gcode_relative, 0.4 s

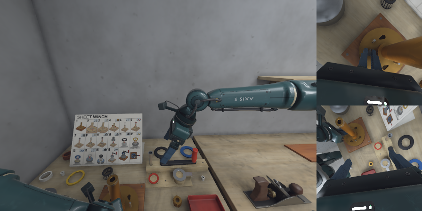R 416 -152 265, 19 39 -90, 90 -44 0, 110. L 377 84 59, 49 13 -86, 26 -96 0, 11. Base. Head -18 19. Camera 118 -28 542, 90 -28 -33, -30 -95 0

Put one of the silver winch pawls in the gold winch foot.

T2 G91 G1 X0.0 Y0.3 Z-0.9 A0.0 B0.0 C0.0 S26.5
